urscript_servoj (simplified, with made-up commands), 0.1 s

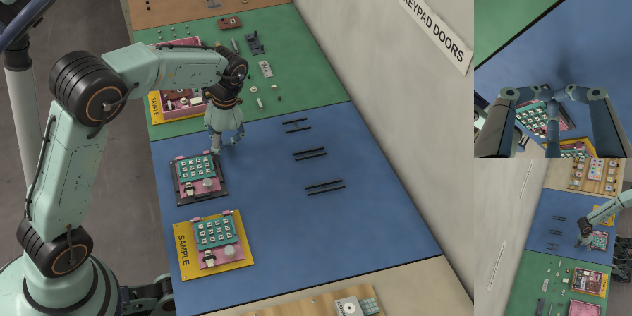R joints -31 9 100 -3 66 91, 385 222 30, -13 1 -99, 51 -86 -7, 5, tips 0 -9 133, 9 5 132, -10 6 132. Torso joints 25. Base. Camera 288 -640 936, 10 66 -74, 97 -22 -6
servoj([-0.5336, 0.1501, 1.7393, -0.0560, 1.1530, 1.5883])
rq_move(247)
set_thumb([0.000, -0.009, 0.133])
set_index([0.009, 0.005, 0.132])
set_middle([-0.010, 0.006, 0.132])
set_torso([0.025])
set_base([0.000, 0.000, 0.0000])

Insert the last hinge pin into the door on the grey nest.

servoj([-0.5295, 0.1617, 1.7598, -0.0536, 1.1193, 1.5862])
rq_move(255)
set_thumb([0.000, -0.005, 0.129])
set_index([0.003, 0.002, 0.128])
set_middle([-0.003, 0.001, 0.127])
set_base([0.000, 0.000, 0.0001])
